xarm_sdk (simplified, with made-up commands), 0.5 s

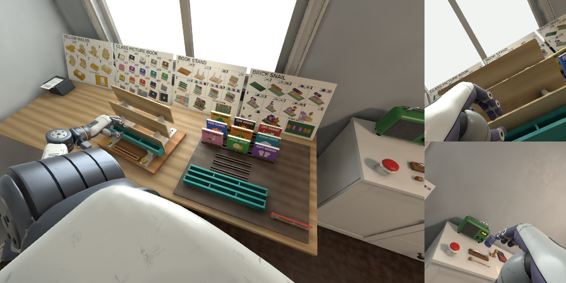R 501 -405 377, 53 0 -85, 85 0 53, 96, tips 15 -12 123, 21 106 124, 4 106 125, -13 107 122, -28 104 102. L 283 682 164, 54 -8 -84, -84 -20 -51, 17, tips 15 -31 125, 23 -62 125, 6 -62 125, -10 -41 65, -21 -39 60. Base. Head 37 52. Camera 110 44 751, 49 36 -79, 60 -80 0
right.set_servo_cartesian([501.3, -405.1, 377.4, 148.0, 0.1, 90.0])
right.set_gripper_position(850)
right.move_thumb(15.0, -12.1, 123.0)
right.move_index(21.1, 105.7, 124.2)
right.move_middle(4.0, 106.4, 125.3)
right.move_ring(-12.5, 106.8, 121.6)
right.move_little(-28.1, 104.4, 102.2)
left.set_servo_cartesian([283.3, 682.3, 164.1, -148.6, -10.1, -82.8])
left.set_gripper_position(147)
left.move_thumb(14.6, -30.8, 124.5)
left.move_index(23.5, -62.4, 125.4)
left.move_middle(6.1, -62.4, 125.3)
left.move_ring(-9.8, -41.0, 65.1)
left.move_little(-21.4, -38.9, 59.6)
base.move(0.0, 0.0, 0.0)
head.move(36.5, 52.4)

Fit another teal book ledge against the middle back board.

right.set_servo_cartesian([501.4, -405.1, 379.4, 148.0, 0.3, 90.1])
right.move_thumb(14.9, -12.0, 123.1)
right.move_index(21.1, 105.6, 124.2)
right.move_middle(3.9, 106.3, 125.3)
right.move_ring(-12.6, 106.7, 121.6)
left.set_servo_cartesian([281.6, 681.0, 169.4, -148.5, -10.2, -82.8])
left.move_thumb(14.7, -30.7, 124.5)
left.move_index(23.4, -61.6, 125.4)
left.move_middle(6.0, -62.3, 125.3)
left.move_ring(-9.8, -40.4, 65.3)
left.move_little(-20.9, -39.4, 58.9)
base.move(0.1, -0.1, 0.0)
